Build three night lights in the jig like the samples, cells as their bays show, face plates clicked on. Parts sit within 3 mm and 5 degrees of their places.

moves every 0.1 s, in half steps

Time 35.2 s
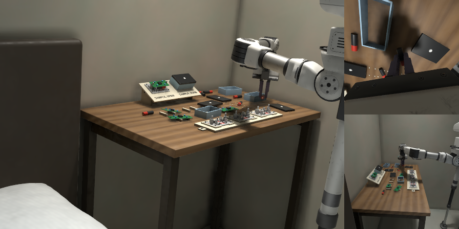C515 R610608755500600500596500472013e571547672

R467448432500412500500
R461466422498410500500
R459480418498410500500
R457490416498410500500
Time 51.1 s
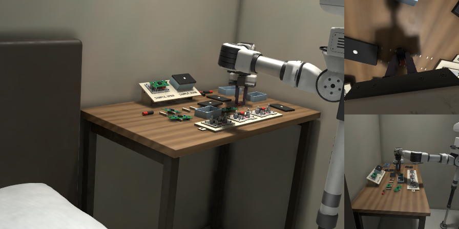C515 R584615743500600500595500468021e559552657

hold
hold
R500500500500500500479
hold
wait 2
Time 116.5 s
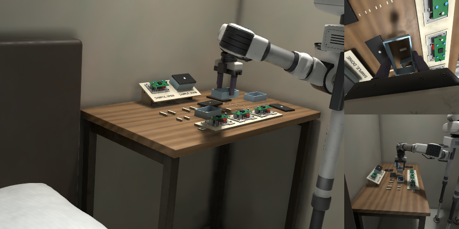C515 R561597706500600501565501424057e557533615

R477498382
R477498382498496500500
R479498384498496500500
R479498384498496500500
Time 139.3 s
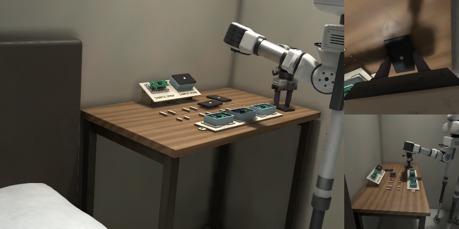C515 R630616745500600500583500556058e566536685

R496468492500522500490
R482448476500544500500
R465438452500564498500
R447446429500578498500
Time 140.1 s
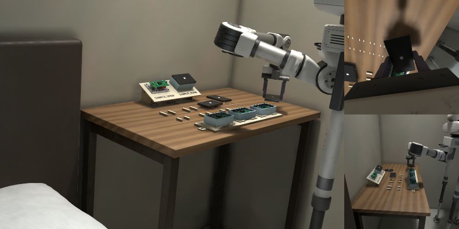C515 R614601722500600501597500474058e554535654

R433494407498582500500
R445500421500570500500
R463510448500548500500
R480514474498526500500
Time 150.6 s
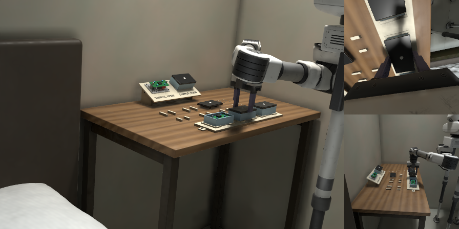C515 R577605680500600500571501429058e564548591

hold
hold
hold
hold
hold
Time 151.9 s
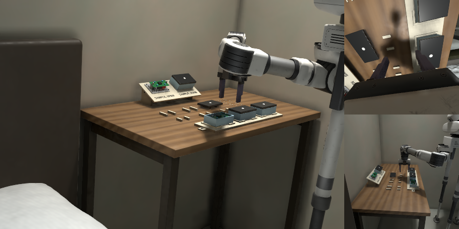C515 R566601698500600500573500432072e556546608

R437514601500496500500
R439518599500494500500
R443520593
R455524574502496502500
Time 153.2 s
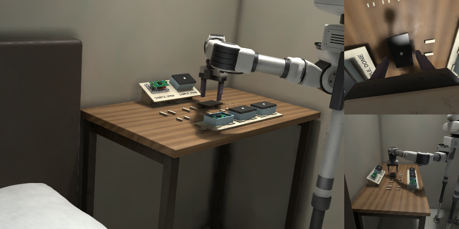C515 R550608724500600500576500435072e550549634

R500526502
R500522500
R500516500
R500512500
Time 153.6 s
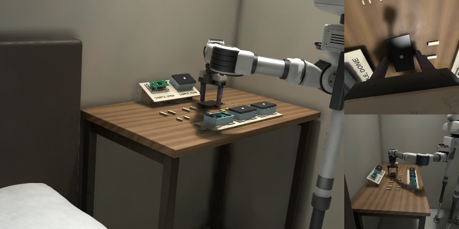C515 R550612724500600500576500435072e550551634

hold
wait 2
R500500500500500500460
R500500500500500500460
R500500500500500500460
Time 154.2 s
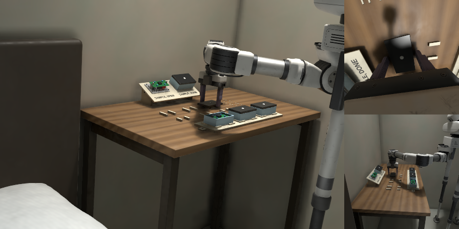C515 R550613724500600500576500435072e550551634

hold
R500500500500500500460
R500500500500500500490
R500496498500500500490
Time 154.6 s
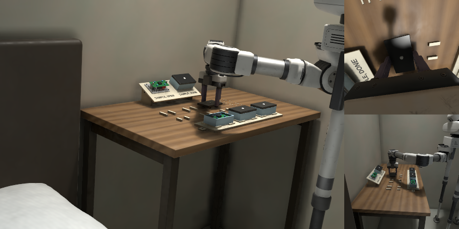C515 R550613724500600500576500435058e550551634

R500482492500500500490
R500464480
R501454452500502500500
R503454422500504500500
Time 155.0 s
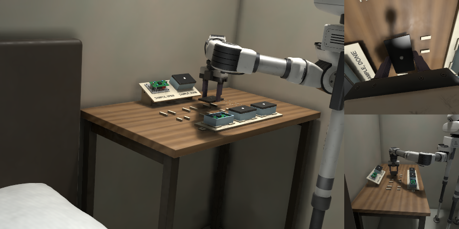C515 R550606718500600500575500434058e551548629

R503464400
R505476392500504500500
R503486390
R503490388498504500500e539504392
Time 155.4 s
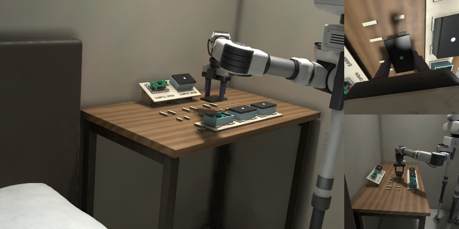C515 R551602699499600501574501432058e556546608

R503492388
R505494388498504498500
R503494388500504498500
R503496388500504500500
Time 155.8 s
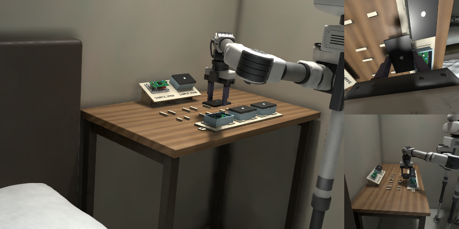C515 R551600677500600500572500431058e566547587

R503496392
R503498400498504500500
R503508428
R502516458
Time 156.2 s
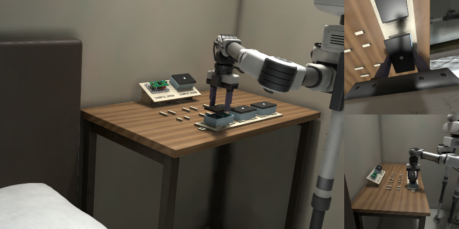C515 R552600657500600500570500429058e580550571

R500514484
hold
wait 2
R500504502
R502510502
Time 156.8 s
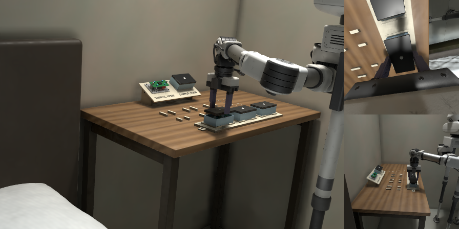C515 R552602655500600500570500429058e582551570

R502514502
R500516500
R500518500
R500522500
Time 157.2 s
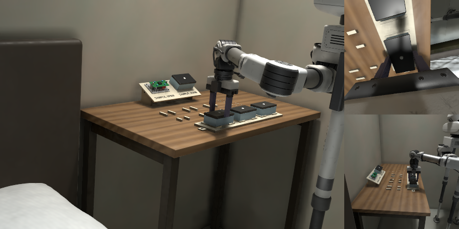C515 R552605655500600500570500429058e581552570

R500528500
R500534500
R500536500
R500532500
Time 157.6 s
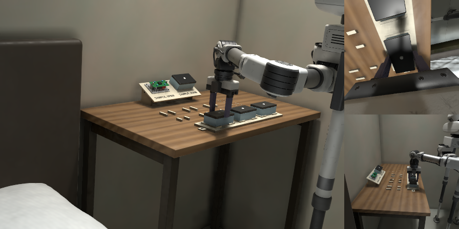C515 R552605655499600500570500429058e581552570

R500520500
R500508500
R500506500
R500504500
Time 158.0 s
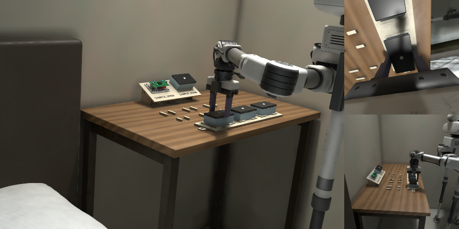C515 R552605655500600500570500429058e582552570

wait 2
R500506500500500500540
R500506500500500500540
R500504500500500498540
R500504500500500498540
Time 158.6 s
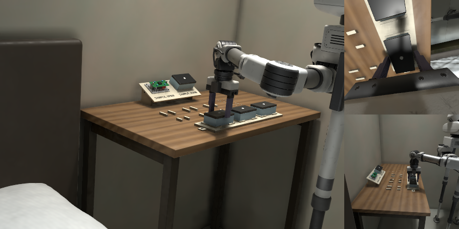C515 R552605655500600500570500429065e582552570

R500504500500500500540
R500500500500500500531
R500500500
hold
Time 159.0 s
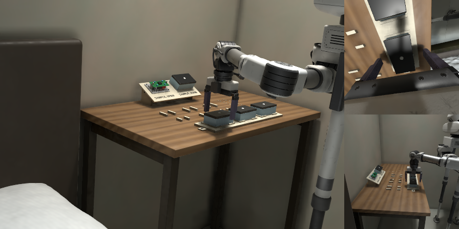C515 R552606655500600500570500429110e582552570

R500490500
R500472500
R500444500
R500420500
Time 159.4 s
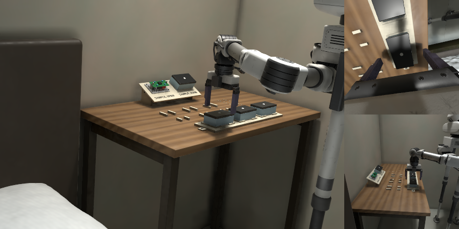C515 R552598655500600500570500429110e582550570

R500404500
R500402498e514424506
R502414500e518422506
R502434500
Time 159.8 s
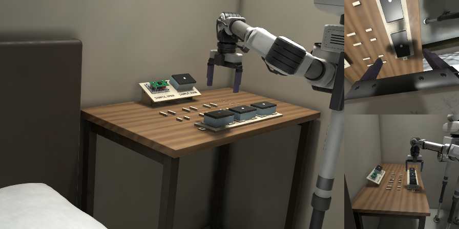C515 R552581655500600500570500429110e584536571

R500460500
hold
hold
R500500500
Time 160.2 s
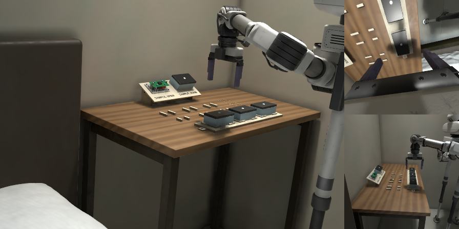C515 R552576655500600500570500429110e584533572

hold
hold
hold
hold
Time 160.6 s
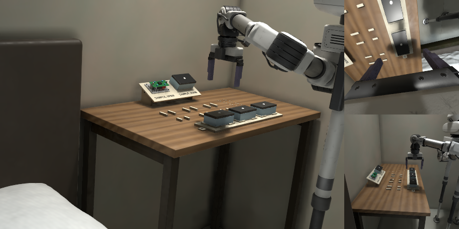C515 R552576655500600500571500429110e584533572

hold
hold
hold
hold
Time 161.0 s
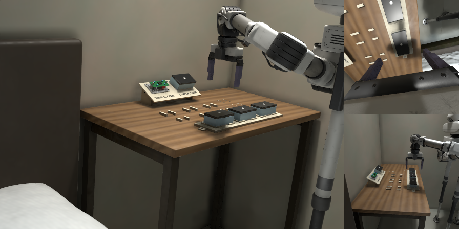C515 R552576655500600500571500429110e584533572

done
